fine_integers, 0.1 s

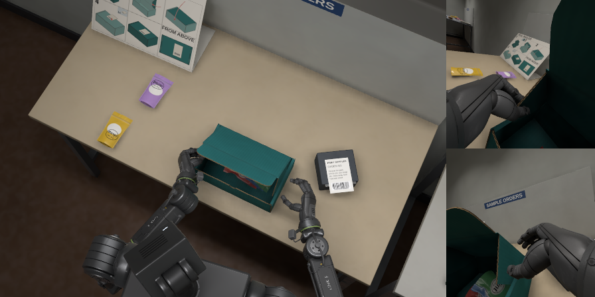R 459 -164 173, 43 79 -44, 88 -26 39, 45, tips 12 11 104, 18 68 105, 3 68 105, -11 69 102, -23 70 92. L 514 134 134, 75 -43 -50, -49 -87 0, 0, tips 13 -29 105, 19 -42 105, 4 -41 106, -10 -38 102, -23 -39 92. Base. Camera -64 -164 1927, 32 12 -94, 30 -95 -3
45897,-16400,17267,-17512,-16675,-14410,4454,1222,1094,10428,1775,6820,10538,334,6796,10507,-1057,6852,10210,-2325,7011,9201,51360,13350,13423,24349,-6474,14102,0,1285,-2926,10496,1856,-4199,10538,369,-4084,10605,-1004,-3770,10164,-2320,-3937,9194,0,0,0

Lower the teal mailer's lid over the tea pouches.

47291,-15890,17715,-15224,-18739,-14678,4451,1230,1072,10428,1770,6785,10539,339,6746,10507,-1054,6884,10212,-2320,7010,9123,51397,13294,13341,24291,-6506,14095,37,993,-3976,10160,1788,-3757,10364,387,-3781,10466,-970,-3624,10090,-2319,-3954,9174,0,-3,-3
